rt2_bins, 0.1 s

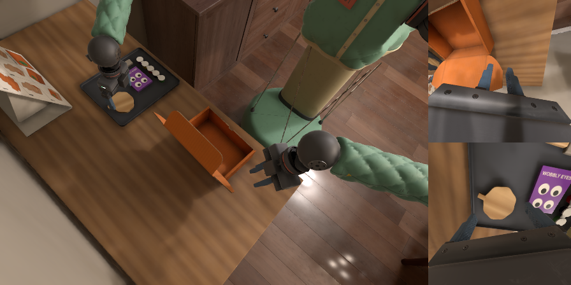R 835 -438 60, 0 1 -100, -93 -38 0, 104. L 783 118 185, 30 -29 -91, 53 84 -9, 29. Base. Camera 1078 120 866, -38 -21 -90, -67 74 11

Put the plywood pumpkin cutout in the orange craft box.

0 128 128 119 126 128 128 29 128 128 128 128 128 128 188 128 128 128
